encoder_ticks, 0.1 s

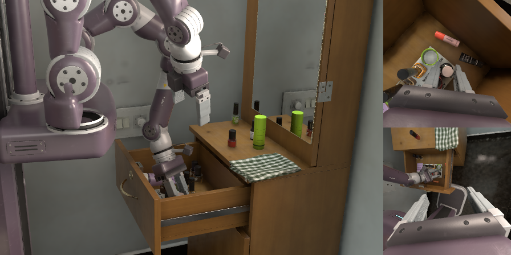R joints 4 -2 11 139 45 32 116, 322 -125 943, 16 36 -92, 39 -88 -28, 94. L joints -2 56 54 87 148 42 -20, 346 99 584, 30 -36 -88, -78 -63 0, 34. Torso joints 627. Base. Camera 79 -1214 1299, 21 92 -34, 98 -21 2
2094,2025,2173,3631,2559,2407,3363,94,2022,2689,2665,3040,3734,2522,1818,34,627,0,0,2048

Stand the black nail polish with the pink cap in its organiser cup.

2094,2026,2173,3631,2560,2407,3363,94,2022,2685,2664,3043,3732,2518,1821,34,628,0,0,2048
